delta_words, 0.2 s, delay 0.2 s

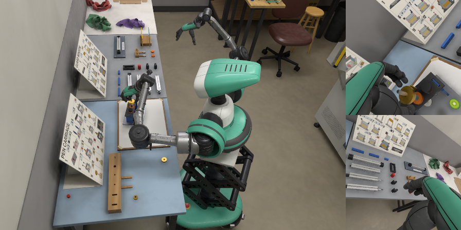R 143 958 1530, 0 100 -1, -93 0 38, 96, tips 15 -12 123, 21 106 124, 4 106 125, -13 107 122, -28 104 102. L -172 1145 1164, 0 100 0, 97 0 -25, 44, tips 15 -18 124, 24 -77 125, 7 -76 125, -10 -40 62, -22 -40 56. Base. Camera 1286, 5 73 68, 100 -6 0

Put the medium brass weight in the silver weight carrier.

R right 0 L up 32 near 1 cw 7 open 1t500500500i500500500m500500500r500500504l500500501 B500500500
